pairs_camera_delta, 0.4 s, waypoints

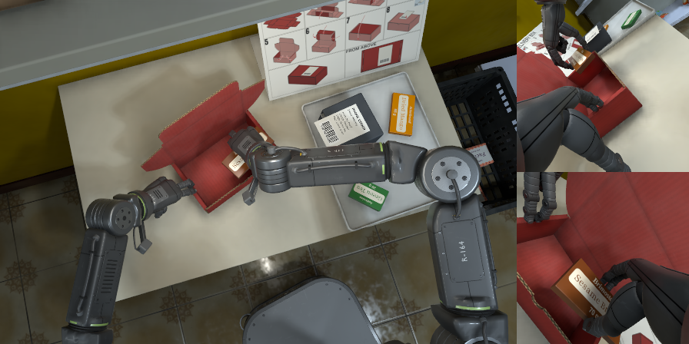R -23 -47 961, 15 7 99, -73 -66 16, 50, tips 13 9 104, 20 72 105, 5 72 105, -9 36 47, -19 35 43. L -195 70 974, 0 20 98, -78 62 -12, 81, tips 13 10 103, 20 -90 104, 5 -90 105, -9 -34 55, -18 -33 50. Base. Camera 1052, 0 -21 -98

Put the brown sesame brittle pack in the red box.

R: position x=-44 y=+16 z=+76 rotation rx=+1.0 ry=+1.0 rz=+6.9 grip=-14 thumb thumb_x=+2 thumb_y=+22 thumb_z=-4 index index_x=-1 index_y=-13 index_z=-1 middle middle_x=+0 middle_y=-10 middle_z=-2 ring ring_x=+0 ring_y=+0 ring_z=+0 little little_x=+0 little_y=+0 little_z=+0 | L: position x=-1 y=+1 z=+2 rotation rx=-0.4 ry=-0.2 rz=+0.0 thumb thumb_x=+0 thumb_y=+0 thumb_z=+0 index index_x=+0 index_y=+1 index_z=+0 middle middle_x=+0 middle_y=+2 middle_z=+1 ring ring_x=+0 ring_y=+0 ring_z=+0 little little_x=+1 little_y=+0 little_z=+0 | base forward=+0 left=+0 turn_left=+0.0
